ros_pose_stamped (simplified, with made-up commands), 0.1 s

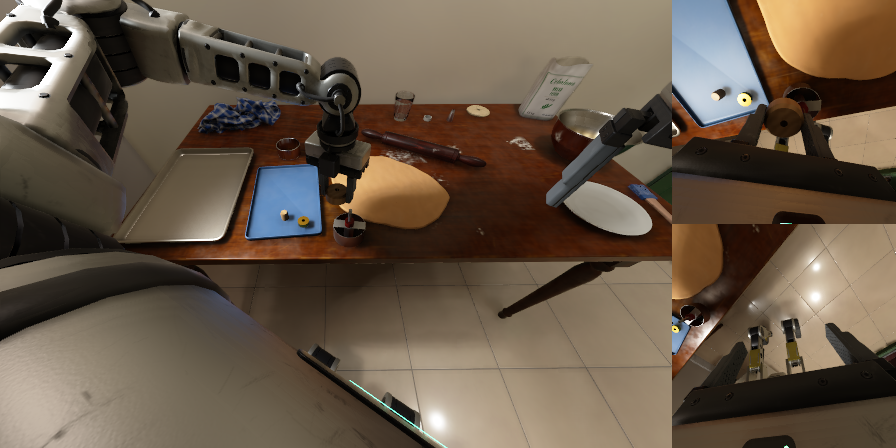R 378 -141 1054, 0 0 -100, 0 -100 0, 110. L 414 217 881, 0 0 -100, 9 -100 0, 48. Head 30 52. Camera 105 38 1222, 53 31 -78, 51 -86 0
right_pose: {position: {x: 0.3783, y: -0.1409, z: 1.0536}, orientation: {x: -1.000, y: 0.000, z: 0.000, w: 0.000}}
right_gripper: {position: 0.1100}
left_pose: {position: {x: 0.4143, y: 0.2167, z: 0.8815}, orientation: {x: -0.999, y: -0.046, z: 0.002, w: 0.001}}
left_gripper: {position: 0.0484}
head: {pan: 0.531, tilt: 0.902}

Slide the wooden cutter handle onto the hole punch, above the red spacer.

right_pose: {position: {x: 0.3783, y: -0.1407, z: 1.0536}, orientation: {x: -1.000, y: 0.000, z: 0.000, w: 0.000}}
left_pose: {position: {x: 0.4086, y: 0.1873, z: 0.8859}, orientation: {x: -1.000, y: -0.016, z: 0.001, w: 0.001}}
left_gripper: {position: 0.0385}
head: {pan: 0.528, tilt: 0.902}
